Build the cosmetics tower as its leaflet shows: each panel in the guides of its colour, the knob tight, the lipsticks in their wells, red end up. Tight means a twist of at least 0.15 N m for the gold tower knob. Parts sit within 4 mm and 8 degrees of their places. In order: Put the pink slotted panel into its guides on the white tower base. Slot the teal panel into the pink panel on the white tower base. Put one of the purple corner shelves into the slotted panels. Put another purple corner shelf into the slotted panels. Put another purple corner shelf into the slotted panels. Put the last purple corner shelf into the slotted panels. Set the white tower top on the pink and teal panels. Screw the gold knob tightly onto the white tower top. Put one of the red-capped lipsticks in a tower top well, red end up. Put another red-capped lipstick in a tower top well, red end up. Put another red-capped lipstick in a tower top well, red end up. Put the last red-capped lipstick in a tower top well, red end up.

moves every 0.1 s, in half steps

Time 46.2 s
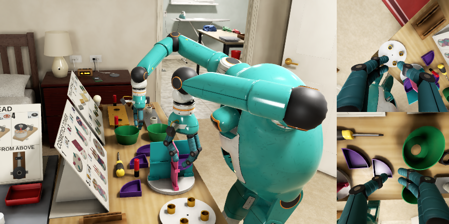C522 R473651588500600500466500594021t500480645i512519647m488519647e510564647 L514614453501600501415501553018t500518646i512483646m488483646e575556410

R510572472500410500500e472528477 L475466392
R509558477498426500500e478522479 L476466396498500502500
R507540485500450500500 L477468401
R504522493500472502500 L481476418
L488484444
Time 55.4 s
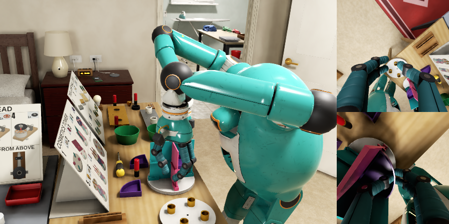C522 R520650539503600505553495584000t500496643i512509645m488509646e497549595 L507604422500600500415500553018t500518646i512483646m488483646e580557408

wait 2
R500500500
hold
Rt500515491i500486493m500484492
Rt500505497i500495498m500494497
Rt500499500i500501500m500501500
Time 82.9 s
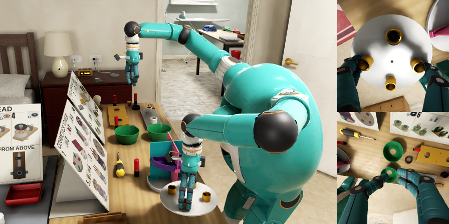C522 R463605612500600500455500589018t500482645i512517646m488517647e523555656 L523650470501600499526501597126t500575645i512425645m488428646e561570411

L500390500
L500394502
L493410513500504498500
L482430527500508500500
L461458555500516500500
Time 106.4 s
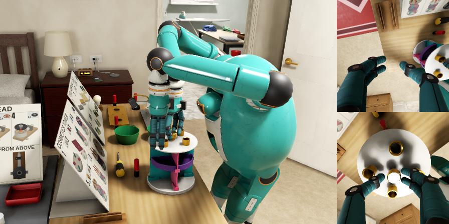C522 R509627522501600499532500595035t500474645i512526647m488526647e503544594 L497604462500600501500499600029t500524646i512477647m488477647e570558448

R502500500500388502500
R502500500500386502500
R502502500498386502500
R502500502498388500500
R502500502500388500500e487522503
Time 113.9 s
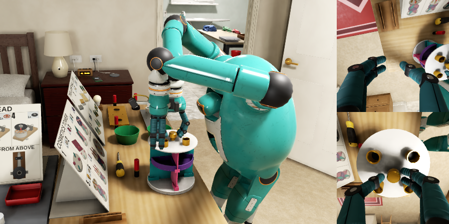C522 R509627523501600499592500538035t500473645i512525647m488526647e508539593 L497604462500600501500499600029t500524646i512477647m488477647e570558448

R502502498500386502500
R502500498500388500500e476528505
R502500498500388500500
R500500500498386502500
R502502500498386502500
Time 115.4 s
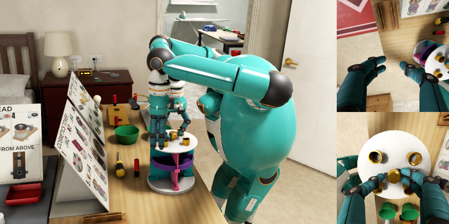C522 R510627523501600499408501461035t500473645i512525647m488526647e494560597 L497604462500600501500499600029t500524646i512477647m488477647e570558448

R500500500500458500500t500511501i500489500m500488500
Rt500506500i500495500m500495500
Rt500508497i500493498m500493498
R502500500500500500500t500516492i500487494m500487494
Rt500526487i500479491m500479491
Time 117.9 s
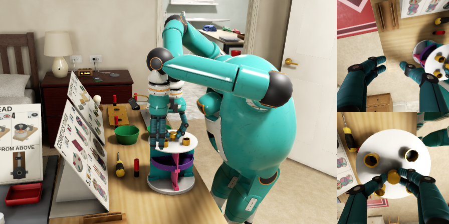C522 R509628523501600499600499506019t500481644i512518646m488518646e510537592 L497604462500600501500499600029t500524646i512477647m488477647e569558448

R502500500502614498500
R504502501500614498500
R504502501500614498500
R504502501502616498500
R504502499502612498500
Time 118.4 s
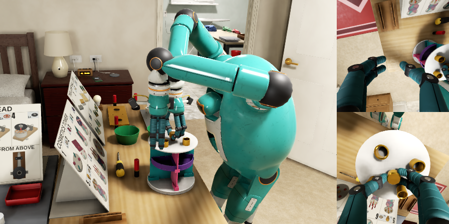C522 R509628524501600500552499415019t500481644i512518646m488518646e521531588 L497604462500600501501499600029t500524646i512477647m488477647e569558448

R506502499500596498500
R504502499500574498500
R504502499500542498500
hold
hold
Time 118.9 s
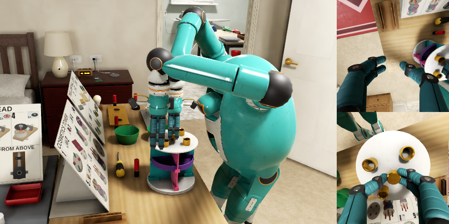C522 R509628524501600499498499400019t500481644i512518646m488518646e527529585 L497604462500600501501499600029t500524646i512477647m488477647e569558448

R502502500500498500500t500520492i500483494m500483494
Rt500507497i500494498m500494498
Rt500499500i500501500m500501500
Rt500498500i500502500m500502500
Rt500497500i500503500m500503500
Rt500497500i500504500m500503500
Rm500503500
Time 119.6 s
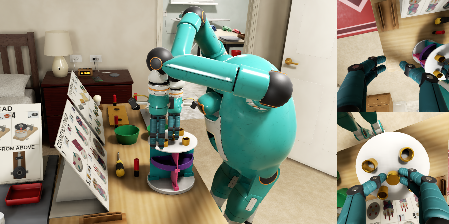C522 R510628524501600499499499400027t500477645i512521646m488522646e527529585 L497604462500600501500499600029t500524646i512477647m488477647e570558448

Rm500502500
R500500500500494500500t500499500i500502500m500502500
R498498500500470500500t500498500i500502500m500502500
R498496500500442502500t500498501
R498496500498414502500
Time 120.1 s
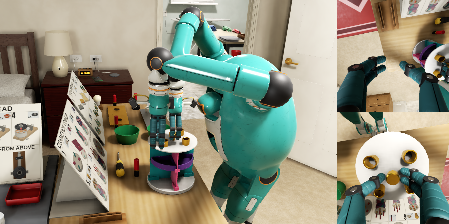C522 R510628523501600499521499402033t500475645i512525646m488525646e525530586 L497604462500600501500499600029t500524646i512477647m488477647e570558448

R498498502498394502500
R496500501500388502500e462518514
R496500499500386502500
R498500498500386502500
R498500498498384502500
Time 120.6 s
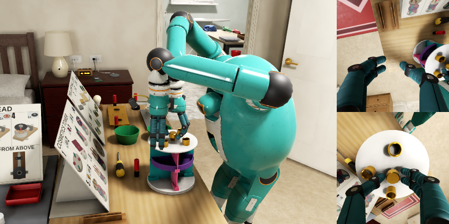C522 R509627523501600499595499469034t500474646i512525646m488525646e514535591 L497604462500600501500499600029t500524646i512477647m488477647e569558448

R498500498498384500500
R498500498500384500500
R500502498500384502500
R502502498498386502500e477522509
R502500498498386502500
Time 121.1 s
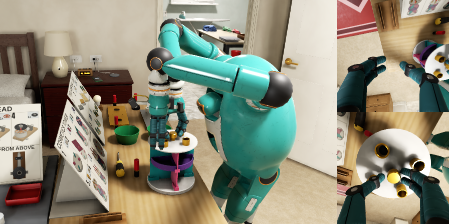C522 R509628523501600499571500570034t500474646i512525646m488525646e505543593 L497604462500600501500499600029t500524646i512477647m488477647e570558448

R502500498500384502500
R500502500500384502500
R500500500498384500500
R502500500498386500500
R503500503500386502500e487520503
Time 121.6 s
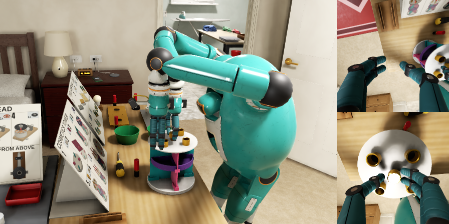C522 R510628522502600499470501596034t500474646i512525646m488525646e499551595 L497604462500600501501499600029t500524646i512477647m488477647e569558448

R503500503500384502500
R502500500498384502500
R500500502498386502500
R500502502500384502500e491520504
R500502502500384500500
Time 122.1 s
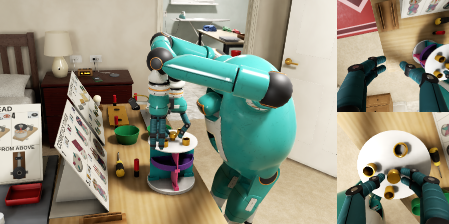C522 R510628523501600499402501517034t500474646i512525646m488525646e495557596 L497604462500600501500499600029t500524646i512477647m488477647e570558448

R502500502500386500500
R500502502500386500500
R500500502498388502500
R498500502498404502500e493510503
R498500502500426500500t500504500i500497500m500496500
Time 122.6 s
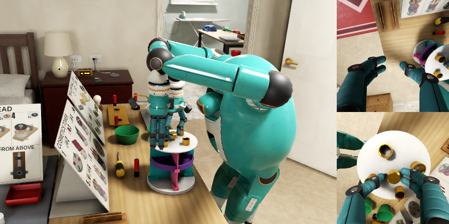C522 R510628523501600499434500425034t500474646i512525646m488525646e493562597 L497604462500600501500499600029t500524646i512477647m488477647e569558448

R500500502500458500500t500511500i500489500m500489500
Rt500507498i500495499m500495499
Rt500502500i500498500m500498500
Rt500508497i500494498m500494498
Rt500519492i500485495m500485495
Rt500529486i500478491m500478491
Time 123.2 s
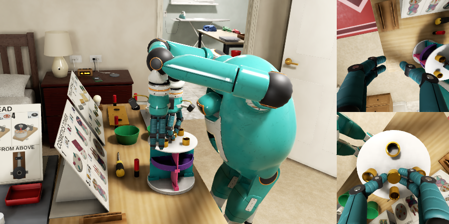C522 R510628524501600499449500414021t500481645i512520646m488519646e492563597 L497604462500600501500499600029t500524646i512477647m488477647e569558448

Rt500528486i500478491m500478491
R500500500500504500500i500478491
R500500498500528500500
R502502498502558500500
R502502498502586498500
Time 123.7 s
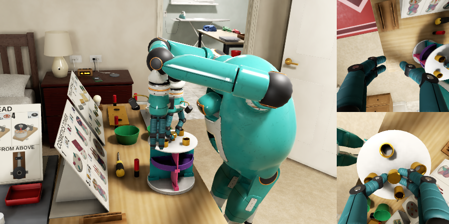C522 R510628523501600499426500433020t500482645i512519646m488519646e493562597 L497604462500600501501499600029t500524646i512477647m488477647e569558448

R500502498500606498500
R501502496500614498500
R501502496502616498500e513474495
R501502496502616498500
R501502496500616500500
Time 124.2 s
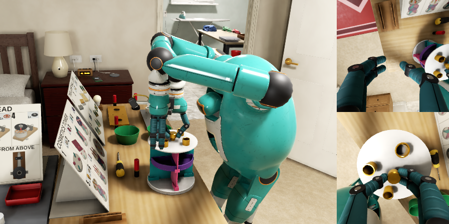C522 R510628523501600500406501533020t500482645i512519646m488518646e496556596 L497604462500600501501499600029t500524646i512477647m488477647e569558448

R498502498500614498500
R498502498500616498500
R498502498500616498500
R498502498500616498500e518472494
R498502498500616498500
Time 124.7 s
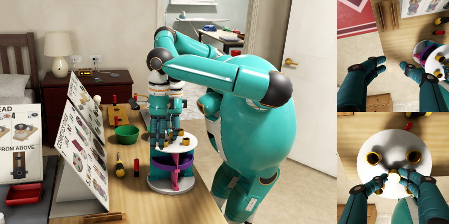C522 R510628522501600499486501599020t500482645i512519646m488518646e499550595 L497604462500600501501499600029t500524646i512477647m488477647e569558448

R498502498500614498500
R498502500500614498500
R498502500500614498500
R500502500502616498500
R500502500502616498500e531468489
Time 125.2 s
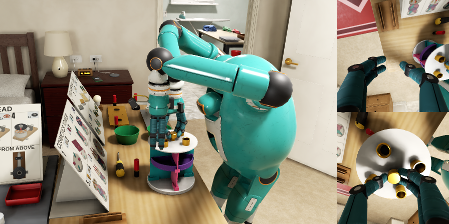C522 R509628523501600500581499559020t500482645i512519646m488518646e504543593 L497604462500600501501499600029t500524646i512477647m488477647e569558448

R502502502500616500500
R502502502500616500500
R504502501500614498500
R504502501502614498500
R506502501502616498500
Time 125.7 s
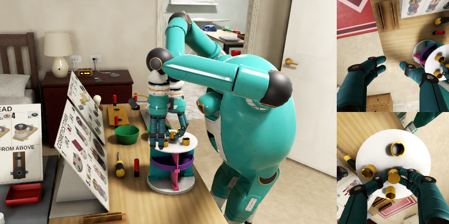C522 R509628523500600500589499455019t500482645i512519646m488518646e514535590 L497605462500600501501499600029t500524646i512477647m488477647e569558448

R506502501500614498500
R506502499500614498500
R506502499500612498500
R506502499500596498500
R506502499500574498500
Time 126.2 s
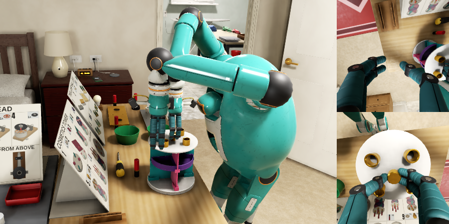C522 R509628524500600499512499401019t500482645i512519646m488518646e524530586 L497604462500600501501499600029t500524646i512477647m488477647e570558448

R505502497500542498500
hold
R504502499
hold
Rt500521491i500483494m500483494
Rt500507497i500494498m500494498
Rt500499500i500501500m500501500
Rt500498500i500502500m500502500
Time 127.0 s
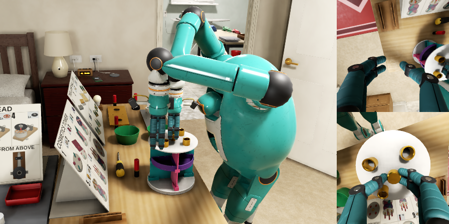C522 R509628524501600499499499400022t500480645i512520646m488519646e526529585 L497604462500600501501499600029t500524646i512477647m488477647e570558448

Rt500498500i500503500m500503500
Rt500497500i500504500m500504500
Ri500503500
hold
Rt500498500i500501500
Rt500498500i500501500m500501500
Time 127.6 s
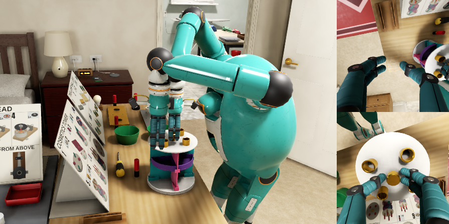C522 R510628524501600499500499400031t500476645i512524646m488524646e526529585 L497604462500600501500499600029t500524646i512477647m488477647e570558448

R500500500500496500500
R498498500500472500500t500498500i500501500m500501500
R498496500500442500500
R498498500498414502500
R498500500498394502500
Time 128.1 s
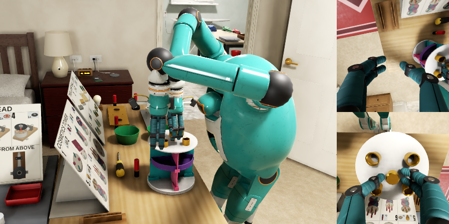C522 R509628523501600499539499408034t500473645i512525646m488525646e522531588 L497604462500600501500499600029t500524646i512477647m488477647e570558448

R496500499500386502500
R496500499500384502500
R498500500498384502500
R498500498498386502500
R498500498500386502500
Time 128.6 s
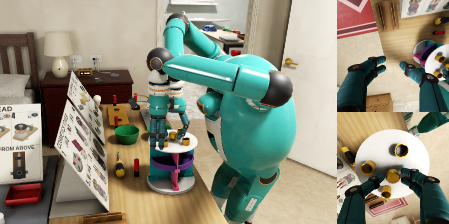C522 R509628523501600499600499492034t500473645i512525646m488525646e510537592 L497604462500600501501499600029t500524646i512477647m488477647e570558448

R500500498500386502500e474526504
R500502498500386500500
R500500498498384500500
R502502500498384502500
R502500500498384502500
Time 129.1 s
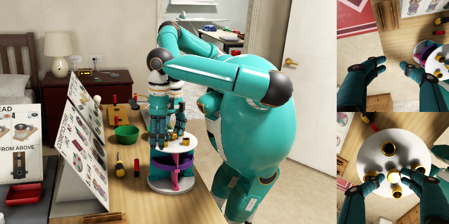C522 R509628522501600499553500585034t500473645i512525646m488525646e503545594 L497605462500600501501499600029t500524646i512477647m488477647e570558448

R502500498500386502500
R502500498500386502500e485522503
R502502500500384502500
R502502502500384500500
R502498502498386500500
